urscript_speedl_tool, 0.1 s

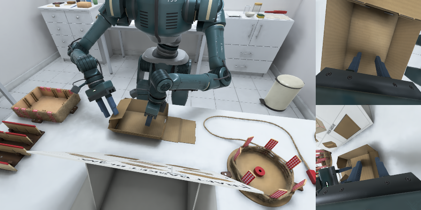R -191 445 436, 38 79 -47, -83 52 19, 40. L -39 494 447, -24 97 5, 19 0 98, 41. Base. Camera 527, 0 68 74, 100 0 0

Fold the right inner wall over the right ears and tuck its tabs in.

speedl(in_tool([0.000, 0.000, 0.000, 0.00, 0.00, 0.00]), a=5) # right
rq_move(163) # right
speedl(in_tool([-0.007, -0.001, -0.183, -0.01, -0.07, 0.05]), a=5) # left
rq_move(100) # left
set_base([0.000, 0.000, 0.00])
